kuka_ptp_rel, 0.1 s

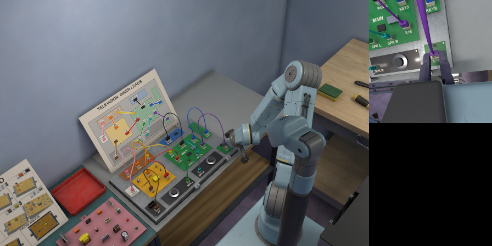R joints 66 45 41 141 11 -36 -35, 457 -174 72, 65 0 -76, 0 -100 0, 15. Torso joints 573. Base. Camera -267 680 1343, 53 -46 -71, -71 -70 -7

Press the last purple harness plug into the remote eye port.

PTP_REL {A1 0.06, A2 0.03, A3 0.01, A4 -0.04, A5 -0.07, A6 0.08, A7 -0.02}
GRIP(0.3)
SET_base({forward 0.0, left -0.3, turn_left 0.01})
